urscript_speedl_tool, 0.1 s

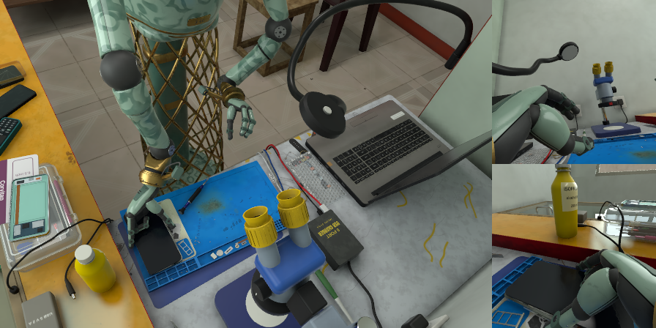R -136 755 343, 38 71 -59, -86 4 -51, 61, tips 13 -11 103, 13 89 104, 5 36 62. L 49 678 598, -8 40 -91, -59 72 36, 39, tips 12 -13 105, 18 -65 105, 3 -65 105. Camera 1534, 9 80 59, 99 -11 0

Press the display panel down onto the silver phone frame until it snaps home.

speedl(in_tool([0.002, -0.011, 0.000, 0.00, 0.00, 0.00]), a=5) # right
rq_move(70) # right
set_thumb([0.000, 0.000, 0.000]) # right
set_index([0.000, 0.000, 0.000]) # right
set_middle([0.000, 0.000, 0.000]) # right
speedl(in_tool([0.000, 0.000, 0.000, 0.00, 0.00, 0.00]), a=5) # left
rq_move(130) # left
set_thumb([0.000, 0.000, 0.000]) # left
set_index([0.000, 0.000, 0.000]) # left
set_middle([0.000, 0.000, 0.000]) # left
